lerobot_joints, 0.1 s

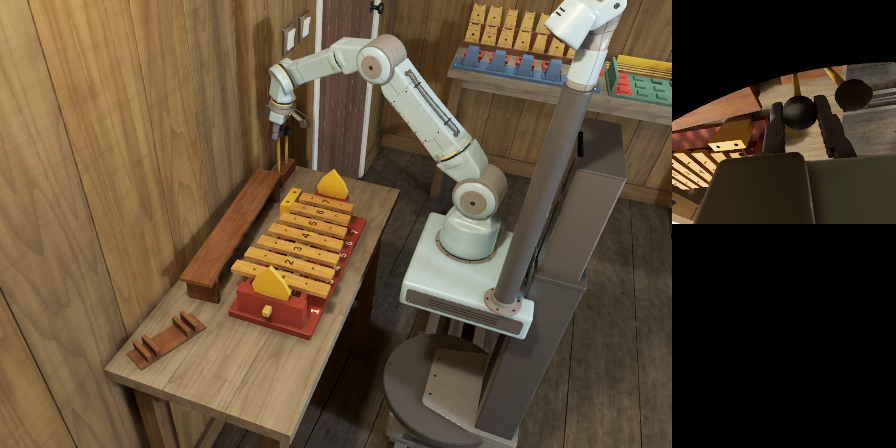R joints 8 43 -7 77 -6 60 -35, 685 -116 180, 17 2 -99, 2 -100 -2, 30. Torso joints 517. Base. Camera 48 1176 979, 25 -74 -62, -93 -35 5
{"j1.pos": 7.7, "j2.pos": 43.3, "j3.pos": -6.8, "j4.pos": 76.8, "j5.pos": -5.9, "j6.pos": 60.1, "j7.pos": -35.1, "grip.pos": 42, "t1.pos": 516.5, "forward.pos": 0.0, "left.pos": 0.0, "turn_left.pos": 0.0}

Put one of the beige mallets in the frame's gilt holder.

{"j1.pos": 7.3, "j2.pos": 41.5, "j3.pos": -7.1, "j4.pos": 75.1, "j5.pos": -7.6, "j6.pos": 64.3, "j7.pos": -35.8, "grip.pos": 31, "t1.pos": 516.5, "forward.pos": 0.0, "left.pos": 0.0, "turn_left.pos": 0.0}
